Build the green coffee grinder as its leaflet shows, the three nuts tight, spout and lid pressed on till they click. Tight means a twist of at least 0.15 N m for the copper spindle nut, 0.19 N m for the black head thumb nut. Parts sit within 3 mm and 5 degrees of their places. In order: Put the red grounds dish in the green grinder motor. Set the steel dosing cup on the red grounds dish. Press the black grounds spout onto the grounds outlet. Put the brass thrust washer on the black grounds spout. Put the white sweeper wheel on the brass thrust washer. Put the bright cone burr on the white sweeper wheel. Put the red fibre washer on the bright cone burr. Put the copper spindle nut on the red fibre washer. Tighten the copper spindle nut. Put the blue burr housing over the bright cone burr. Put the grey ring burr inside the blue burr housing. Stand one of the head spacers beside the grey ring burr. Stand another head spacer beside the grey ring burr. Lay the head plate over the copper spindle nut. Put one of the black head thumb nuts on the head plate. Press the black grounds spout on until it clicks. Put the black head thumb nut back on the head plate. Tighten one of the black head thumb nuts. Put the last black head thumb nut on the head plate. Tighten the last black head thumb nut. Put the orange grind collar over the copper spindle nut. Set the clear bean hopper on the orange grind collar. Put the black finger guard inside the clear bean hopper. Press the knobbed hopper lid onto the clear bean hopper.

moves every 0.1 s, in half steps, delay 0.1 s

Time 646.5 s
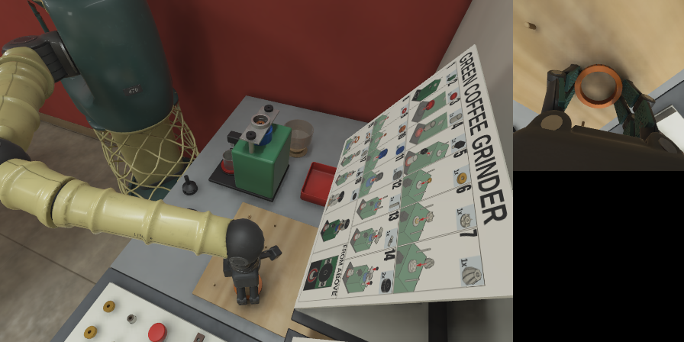C548 R489679312500600500507500400070e374591334

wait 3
R500484500
R499470502
R499462507500498500500
R502460514500496500500
R503450528502492501500e494474501
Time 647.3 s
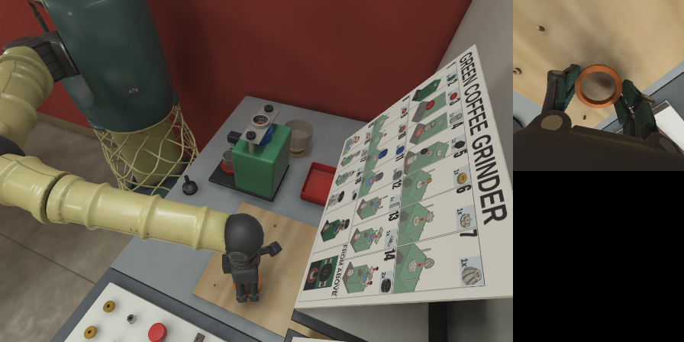C548 R489672313501600500508500400070e373586334

R502436545502488501500e490468500
R502426558500484500500e492458501
R503420564500482500500e492452504
R504420565502482501500e497452507
R506422566502484501500e498456509
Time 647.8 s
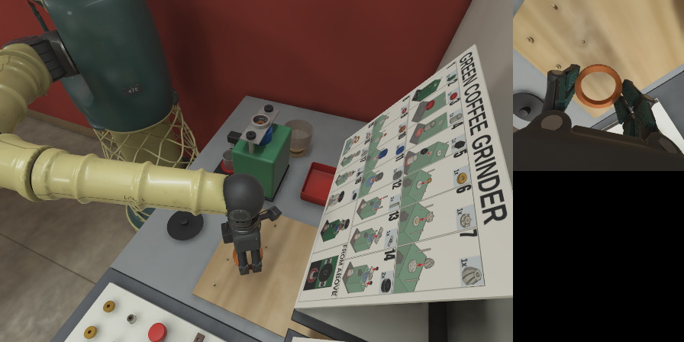C548 R489654327501600500522499402070e371574335

R508424570502484501500e504458511
R507424575502484501500e506458512
R506426576502486501500e507458513
R507428575500488500500e509460515
R508430576500488500500e512460517
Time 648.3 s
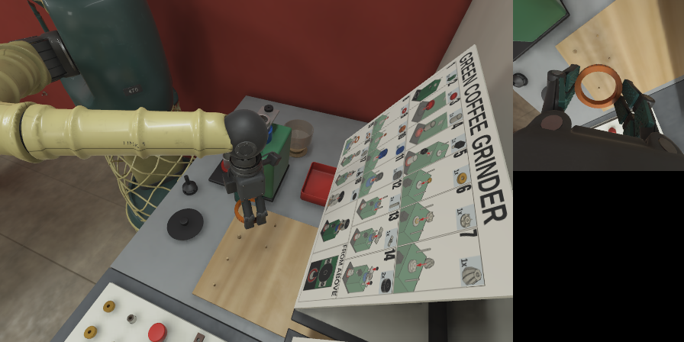C548 R491633347500600500535500406070e372562338

R509432579502488501500e515460520
R509430579502488501500e517462521
R509432579502488501500e518464522
R509444584502488501500e518466522
R510460593500490500500e525472523
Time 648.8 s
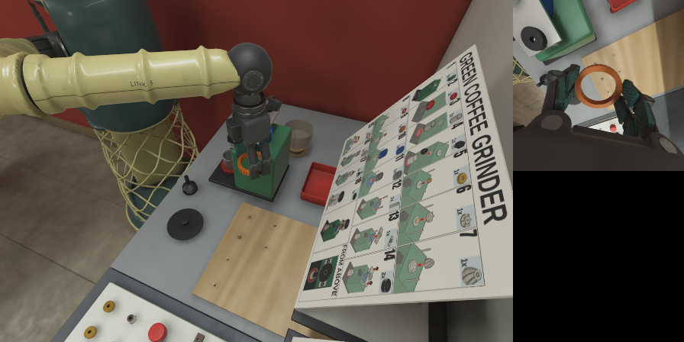C548 R493615368500600500546500411070e376552344

R512476597500490500500e530480524
R512488600502488501500e536486526
R512494597502488501500e536488526
R512496594501488498500e536488526
R510498580501490498500e531494522
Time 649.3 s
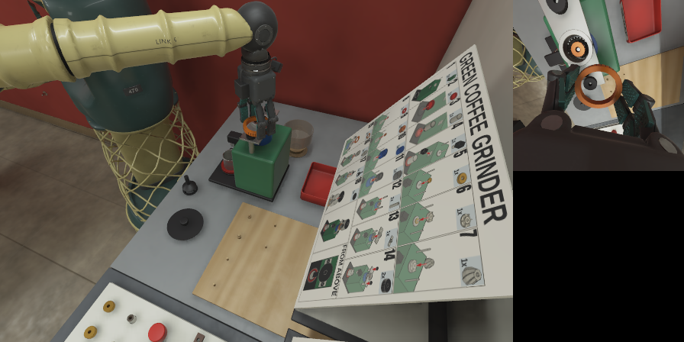C548 R497610394500600500555500417070e386547351

R507504562500492500500e527500517
R502514535502494501500
R502518514
R500512503
R500504500
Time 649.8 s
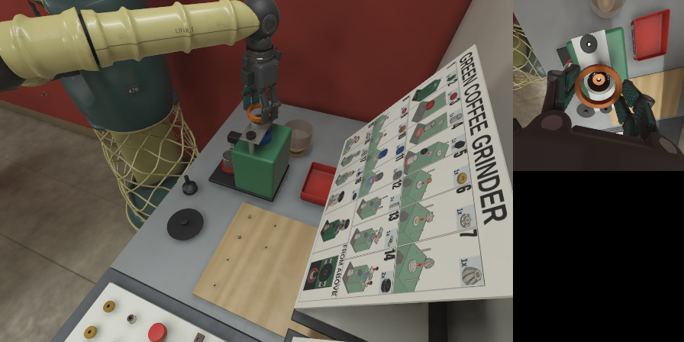C548 R498612406500600500560501420070e390548353

hold
hold
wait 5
R500502500
R500506500
R500510500
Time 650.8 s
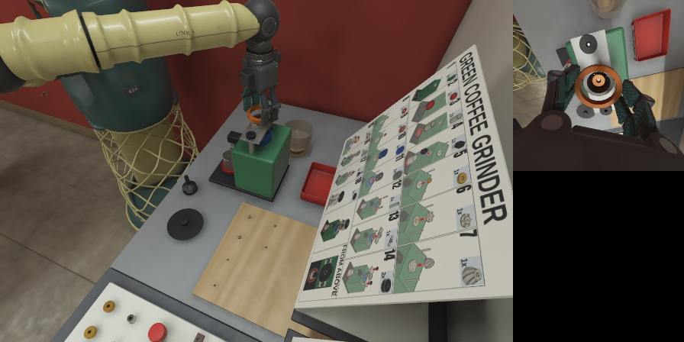C548 R498613406500600500560500420070e390548353

R502510501
R502508501
R500508500
R500508500
R500506500
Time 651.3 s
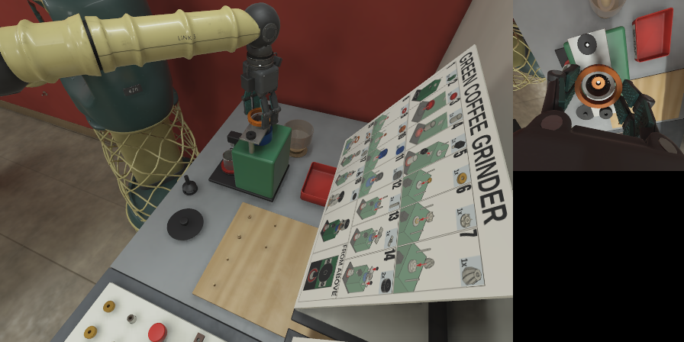C548 R498616406500600500560500420070e390549353

R499506502
R499506502
R500506500
R500508500
R500510500e504508498
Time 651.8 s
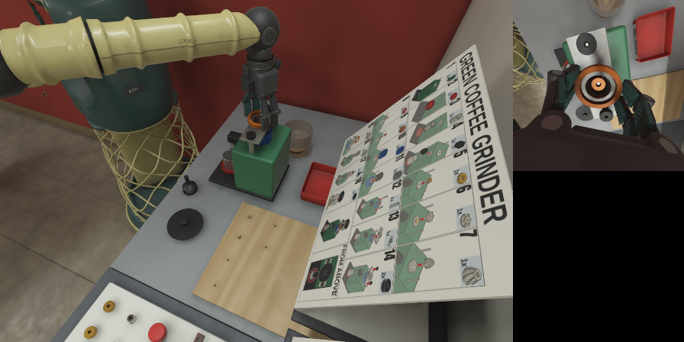C548 R498618406500600500560500420070e390549353

R500510500e504508498
R499508502e503506500
R499506502e503506500
R500504500
R500506500
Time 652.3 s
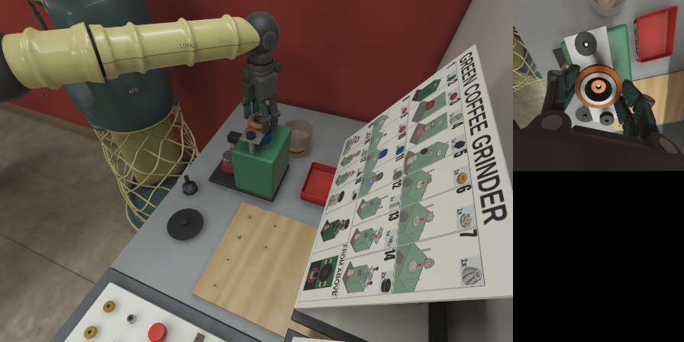C548 R498620406500600500560500420070e391551352

hold
R500500500
hold
hold
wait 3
R502500501500500500514
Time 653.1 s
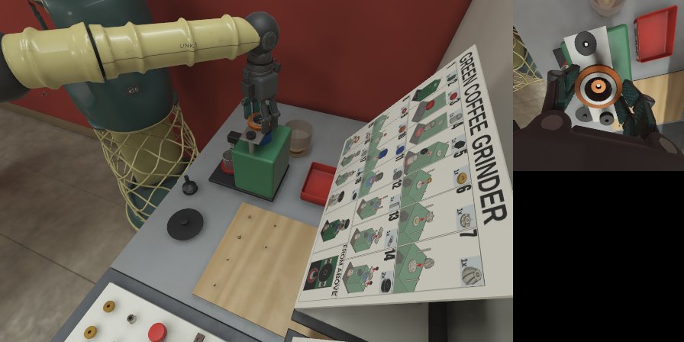C548 R498620406500600500560500420070e391551352

hold
R500500500
hold
hold
hold
R500486503
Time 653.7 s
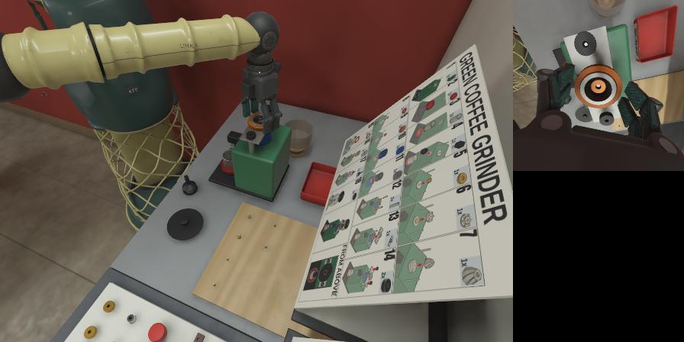C548 R498620406500600500560500420084e391551352

R502472504
R509472515499492502500
R516480528499484502500e522496518
R528484548498478499500e535504523
R534482560498472499500
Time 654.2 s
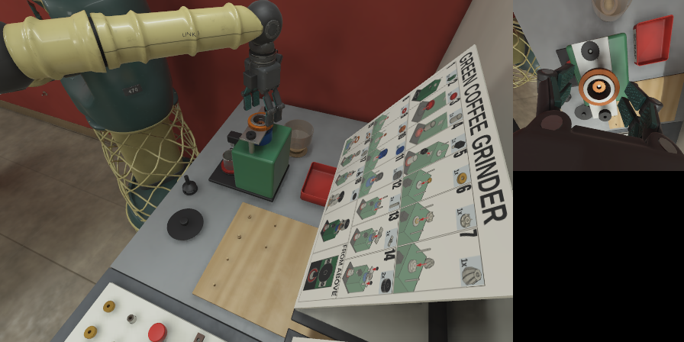C548 R501614410499600500566500425084e395549356

R536482570500470500500
R536488573500474500460e550500543
R534504579500482500460e553510543
R532524582501488498460e553514543
R532550572501486498471e551524538
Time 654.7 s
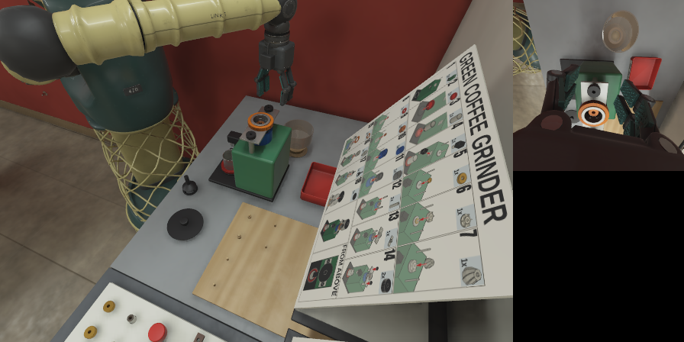C548 R510612430499600500581500441046e410550368

R530572552500480500500e547542528
R525588536500476500500e540554517
R520594526501474498500e532556511
R517592524501474498500e527554508
R513586518500476497500e525552507
